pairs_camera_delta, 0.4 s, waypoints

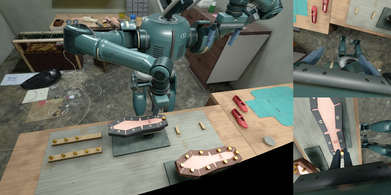R 34 55 581, -7 68 73, -24 -72 65, 10. L 337 -252 646, -7 68 73, -97 12 -20, 110. Base. Camera 1541, 7 -68 -73

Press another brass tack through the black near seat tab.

R: position x=+17 y=-1 z=+3 rotation rx=-0.2 ry=+1.0 rz=+0.5 grip=-10 | L: position x=+0 y=+0 z=+0 | base forward=+0 left=+0 turn_left=+0.0
